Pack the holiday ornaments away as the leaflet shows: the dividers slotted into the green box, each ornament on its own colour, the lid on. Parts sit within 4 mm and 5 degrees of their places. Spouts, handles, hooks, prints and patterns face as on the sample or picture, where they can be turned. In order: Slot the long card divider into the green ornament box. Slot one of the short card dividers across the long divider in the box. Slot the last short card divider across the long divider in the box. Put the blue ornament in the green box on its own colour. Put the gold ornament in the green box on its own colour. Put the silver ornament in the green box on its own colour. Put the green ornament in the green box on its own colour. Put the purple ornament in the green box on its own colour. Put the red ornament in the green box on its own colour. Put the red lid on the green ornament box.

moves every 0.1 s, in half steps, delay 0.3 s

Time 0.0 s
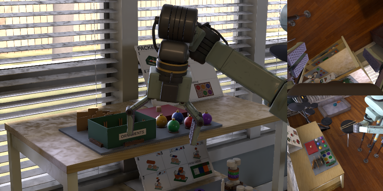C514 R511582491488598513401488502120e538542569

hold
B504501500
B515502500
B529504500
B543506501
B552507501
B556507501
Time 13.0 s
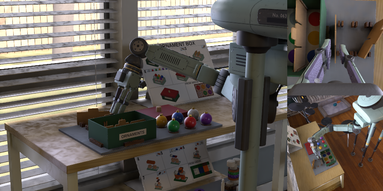C514 R477619678464589473440500580020e577591657

hold
hold
R500474500
R500446498500502500500e500466502
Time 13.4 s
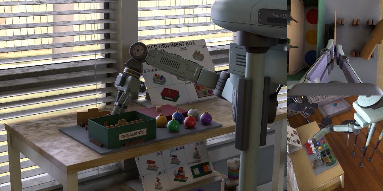C514 R477622678464589473440500580003e578593657

R500424490500512500500e506458502
R503414480500526500500e520458501
R504430466500542500500e536468500
R504450456500554500500e548474496
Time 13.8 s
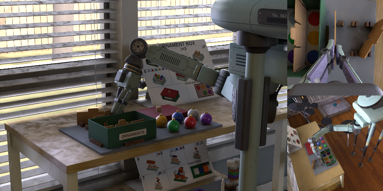C514 R477617678463589473441500581002e577589657

R504470450500562500500e550474494
R504486450498562500500
R504492450498562502500
R506496450498560502500
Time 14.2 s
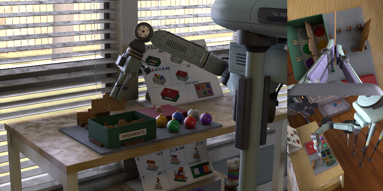C514 R478601671457589486468499595002e585581657

R507500448498562500500e510458494
R506500450498562500500e496448494
R506500452500562500500
R506502452500562500500
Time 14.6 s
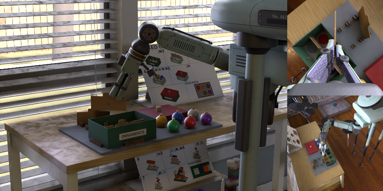C514 R479599660455589507515499599002e592576656

R506504452498558500500
R504506454498554500500e456454494
R504510466500542500500
R503512478500528500500
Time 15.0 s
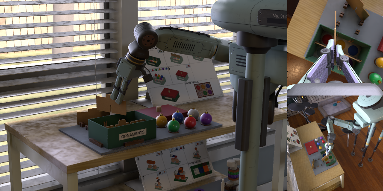C514 R481599649463589527558499581002e589565655

R502508490498514500500
hold
hold
R500518500
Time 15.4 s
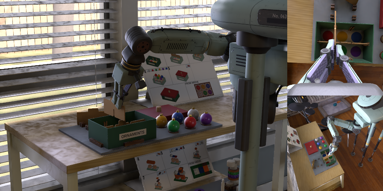C514 R482601642473589538581500559002e581558654

R500538500498502502500
R500548500
R500552500e500518504
R500554500
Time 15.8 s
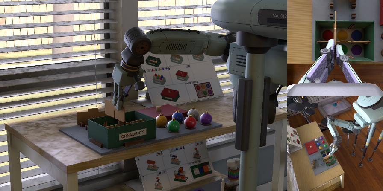C514 R482603641474589537582500558002e581558654

R500550500
R500542500
R500532498
R500522500
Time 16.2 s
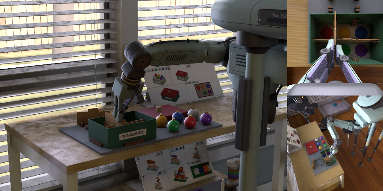C514 R482614641473589537582501557002e581563655

R500514500
hold
hold
R500506500500500498510
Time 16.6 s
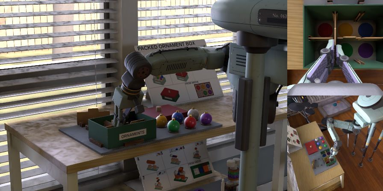C514 R482621641473589537582501557002e581567656

R500506500500500498505
hold
hold
hold
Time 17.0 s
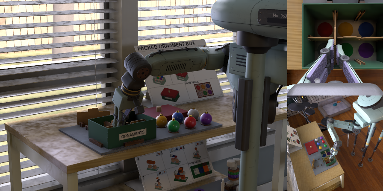C514 R482622641474589537582500557007e580567656

hold
R500474500
R500448504500498500500e506472494
R495436518500490500500e512470493
R488442535500478500509
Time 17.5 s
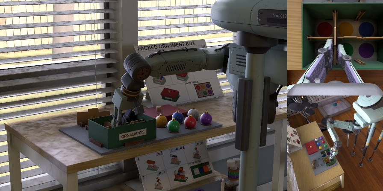C514 R482622641474589537582500557011e580567656

R477464565500462500500
R465488592500448500500
R461500608500438500500e518546507
R461504608500436502500e502542506
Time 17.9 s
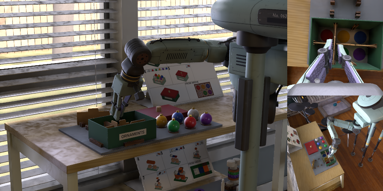C514 R480610645471589535577500564012e583563655

R463506608502438502500
R463506606502438502500
R463508604502438500500
R465512596502444500500e426518500
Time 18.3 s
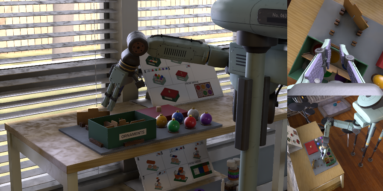C514 R472608667459589518543501590020e586572656

R473518571502458502500e434508499
R484520543502474502500
R491514520502488500500
hold
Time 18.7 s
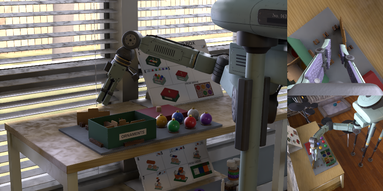C514 R464610690455589498499501600020e573579657

hold
R502500500502500500500
hold
R500504500
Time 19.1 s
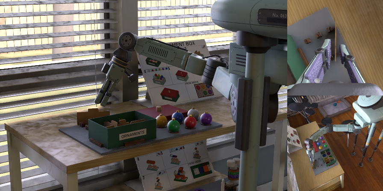C514 R462613695455589493487501599020e567580657

R498518500
R498536500
R500544500
R500538500500500500480
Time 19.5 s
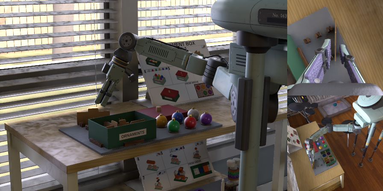C514 R462613695455589494487500599020e567580657

R500522500
hold
R500502500
hold
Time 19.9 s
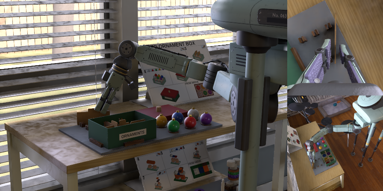C514 R462621695455589494487500599020e568585657

hold
hold
hold
R500474500
